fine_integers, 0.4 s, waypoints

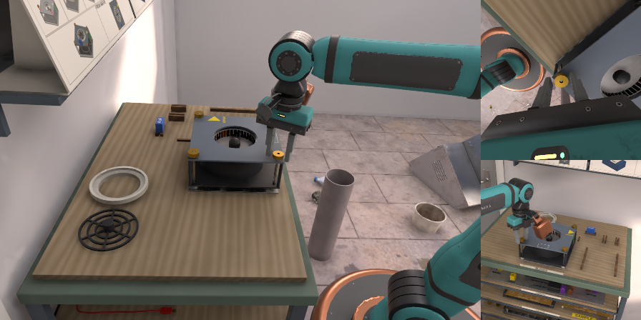R 466 -99 127, 0 0 -100, 93 -36 0, 35. Camera 528 585 560, 3 -83 -56, -99 -8 7
46635,-9949,12693,-25857,-17825,7,3462

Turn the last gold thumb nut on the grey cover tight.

46647,-9912,12692,-14545,-27853,37,3462
